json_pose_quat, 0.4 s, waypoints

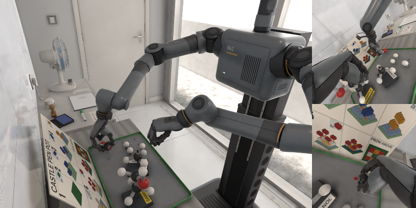R 669 -188 886, -36 21 -91, 87 -26 -41, 32, tips 16 21 123, 26 70 125, 6 70 125, -14 42 57. L 528 10 997, 20 -15 -97, -83 50 -25, 0, tips 17 -39 124, 24 -52 125, 6 -51 125, -13 -41 66. Base. Camera 838 536 1481, -44 -76 -47, -87 49 2
{"right": {"position": [0.669, -0.188, 0.886], "rotation": [0.198, -0.788, -0.576, 0.086], "gripper": 0.032, "thumb": [0.016, 0.021, 0.123], "index": [0.026, 0.070, 0.125], "middle": [0.006, 0.070, 0.125], "ring": [-0.014, 0.042, 0.057]}, "left": {"position": [0.528, 0.010, 0.997], "rotation": [0.049, -0.486, 0.865, -0.115], "gripper": 0.000, "thumb": [0.017, -0.039, 0.124], "index": [0.024, -0.052, 0.125], "middle": [0.006, -0.051, 0.125], "ring": [-0.013, -0.041, 0.066]}, "base": [0.000, 0.000, 0.000]}

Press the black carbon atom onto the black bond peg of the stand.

{"right": {"position": [0.668, -0.189, 0.890], "rotation": [0.198, -0.777, -0.591, 0.090], "gripper": 0.017, "thumb": [0.019, 0.049, 0.115], "index": [0.025, 0.057, 0.121], "middle": [0.006, 0.056, 0.120], "ring": [-0.013, 0.042, 0.057]}, "left": {"thumb": [0.018, -0.055, 0.118], "index": [0.023, -0.044, 0.122], "middle": [0.006, -0.044, 0.121], "ring": [-0.013, -0.041, 0.062]}}
